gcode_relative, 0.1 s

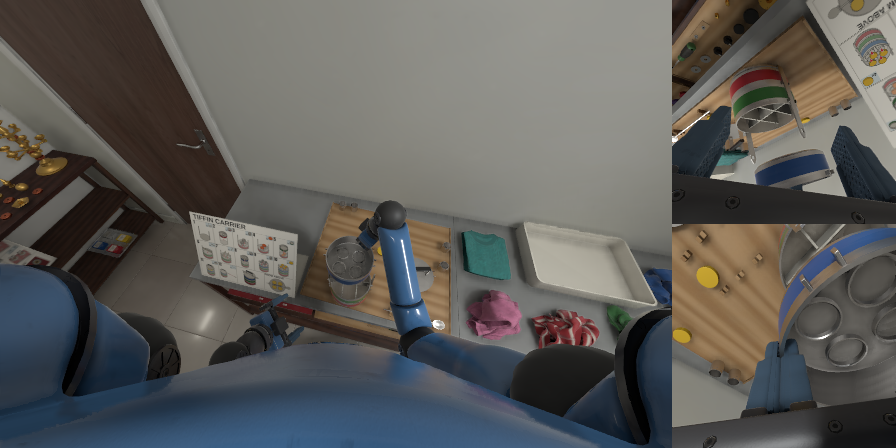R 468 -68 266, 16 18 -97, -76 65 -1, 4. L 234 147 240, 59 -32 -74, 76 52 38, 94. Base. Camera 101 5 940, 55 4 -84, 7 -100 0

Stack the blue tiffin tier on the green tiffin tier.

T1 G91 G1 X-13.8 Y-1.1 Z-3.6 A0.1 B-0.2 C1.7 S0.0
